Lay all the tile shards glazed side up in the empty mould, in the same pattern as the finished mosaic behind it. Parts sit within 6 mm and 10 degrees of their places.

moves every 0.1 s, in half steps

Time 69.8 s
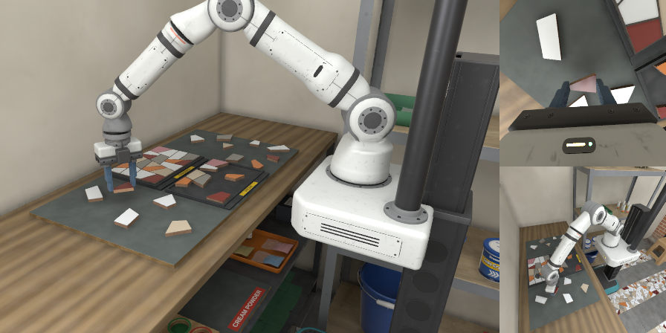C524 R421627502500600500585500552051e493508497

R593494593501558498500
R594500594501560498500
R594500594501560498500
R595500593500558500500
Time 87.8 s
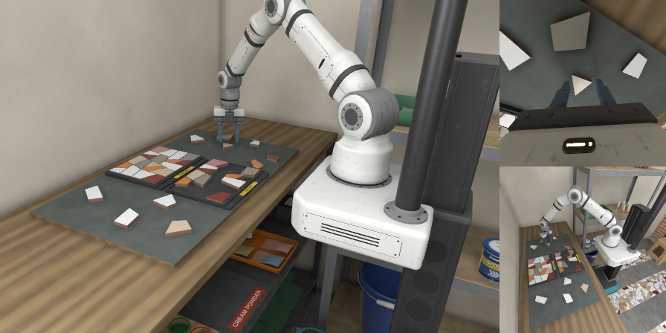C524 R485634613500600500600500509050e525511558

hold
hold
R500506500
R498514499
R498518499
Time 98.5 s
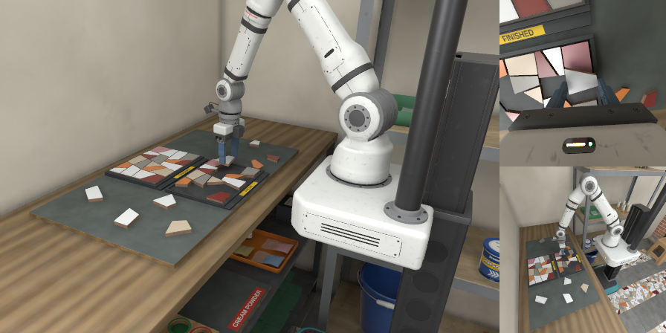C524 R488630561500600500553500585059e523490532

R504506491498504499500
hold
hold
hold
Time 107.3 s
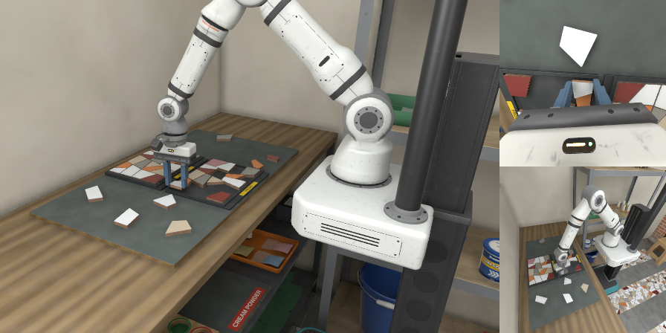C524 R453634517501600500404501529040e503497506

R500516500
R500508500500500500510
R500502500500500500505
hold
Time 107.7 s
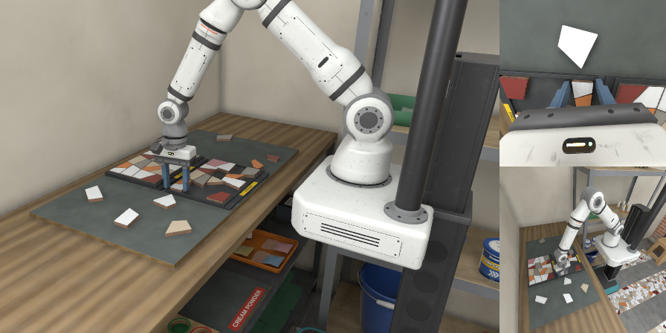C524 R452636517501600500404501529050e502499507

hold
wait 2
R501494498
R500486497
R496478489
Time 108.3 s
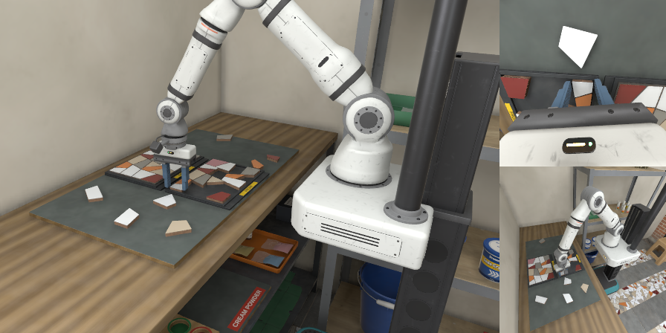C524 R452635517501600500404501529045e502498506

R485474476
R469476449
R454484425500500500506
R445492410
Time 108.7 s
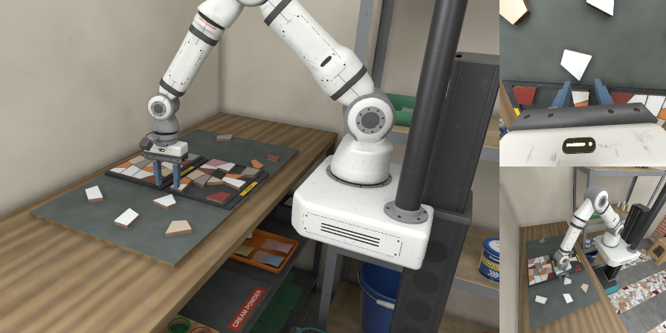C524 R446630507501600500404501529045e502497500

R441500405
R440506404
R443512406
R452514418
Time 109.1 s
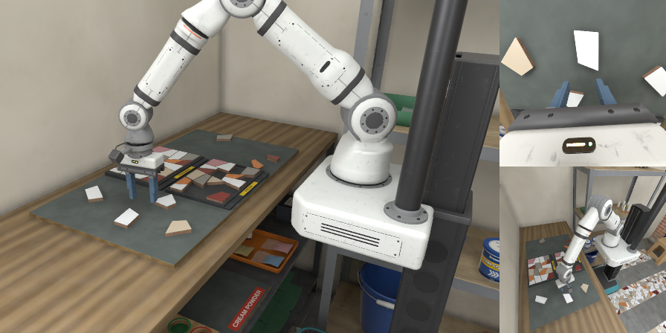C524 R434631487501600501404501529051e496503489

R461514435
R475512461
R487508480
R495504494
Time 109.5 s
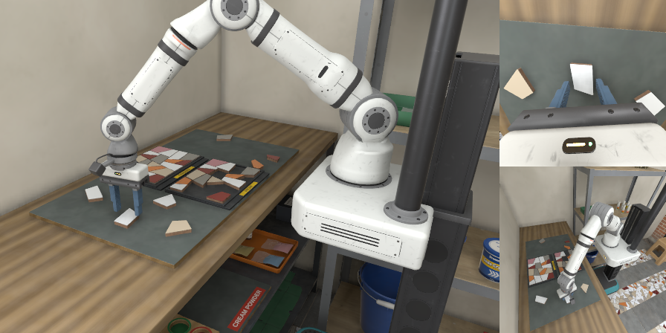C524 R428634478501600500404501529051e493508483

hold
hold
hold
hold
R501506498
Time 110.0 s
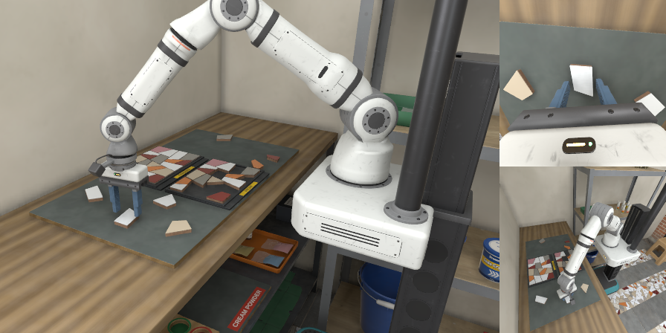C524 R428634478501600500404501529051e492509483

R501514498
R500518500
R500514500
R500508500
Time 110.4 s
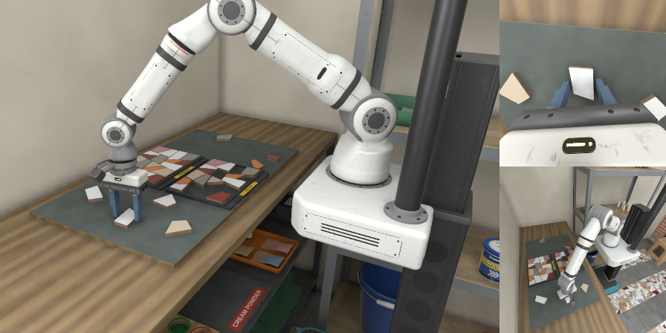C524 R428637477501600500404501529051e491510483

R500504500500500500485
hold
hold
hold
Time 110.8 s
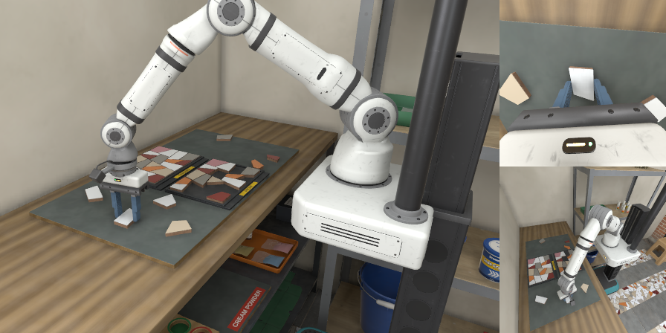C524 R428638477501600500404501529041e491511483

hold
hold
R501498498499500502492
R501488498
R503478502500500500500
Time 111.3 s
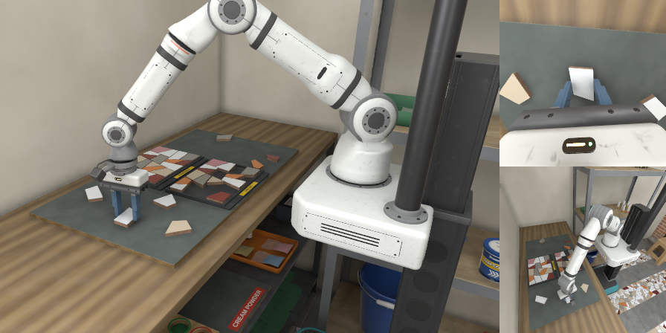C524 R428636477500600500404500529041e491510483

R514466515
R529458535
R552460560
R571470582
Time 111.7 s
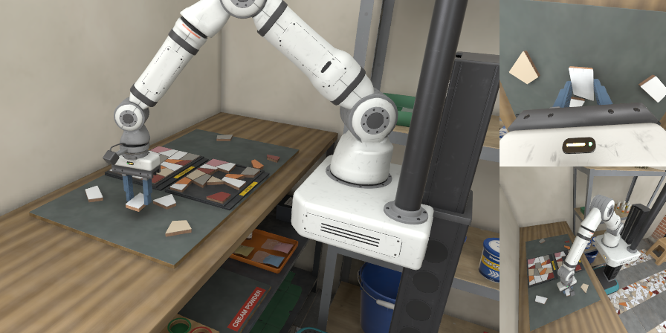C524 R436629486500600500404501529041e497502487

R581486594
R586498598
R586506598
R583510593
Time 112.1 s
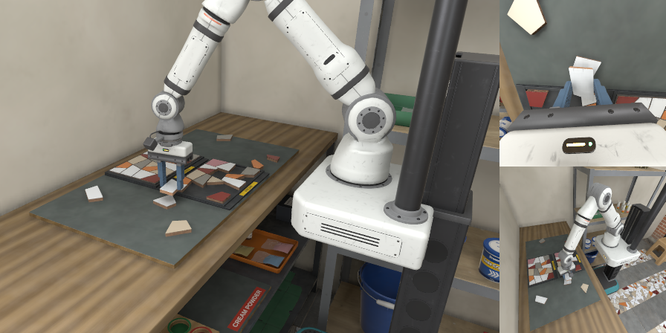C524 R452628504500600499404500529041e505494499

R571512582
R556514565
R537512541
R519508522
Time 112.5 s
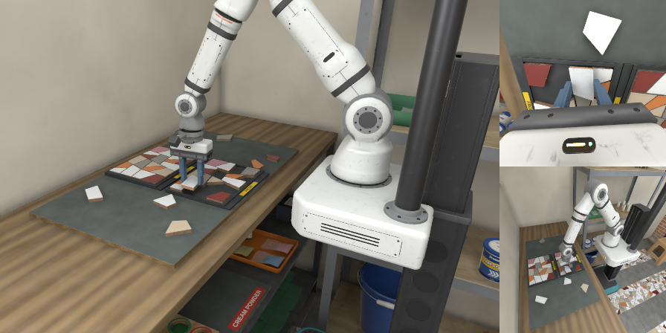C524 R464631518500600499404501529041e509492507

R507504508
hold
hold
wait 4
R500504497
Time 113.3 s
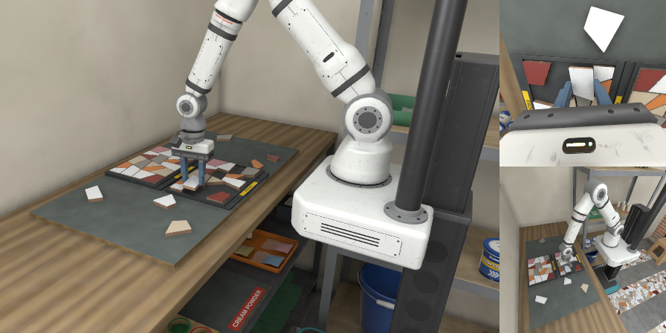C524 R465632519501600500404501529041e509492508

R500508497503498500500
R498512499
R500512500
R500510500
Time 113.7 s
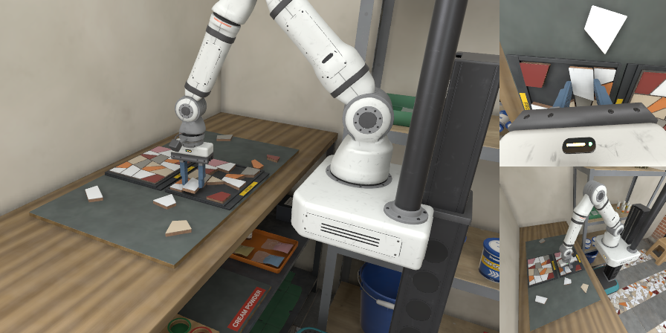C524 R464634519501600501404501529041e507493508

hold
hold
hold
R500500500500500500510
R500500500500500500505
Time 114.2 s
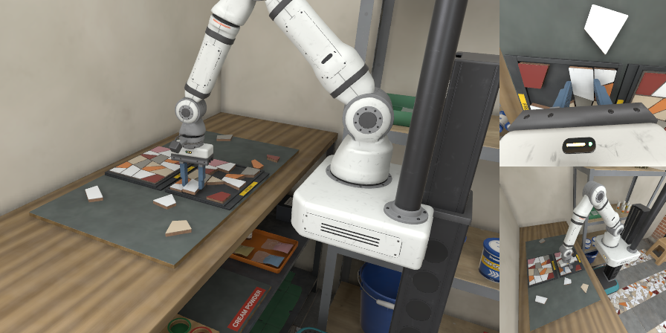C524 R464635519501600501404501529041e507494508

hold
hold
hold
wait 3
R500496500
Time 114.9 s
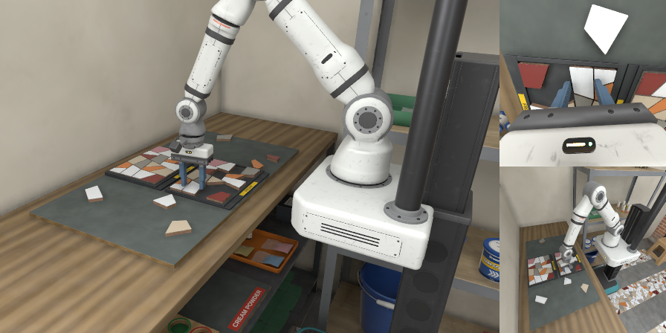C524 R464635519501600501404501529046e507494508

R500492497500502500500
R493486490500510500500
R483486477500520500500
R462490454500540500500
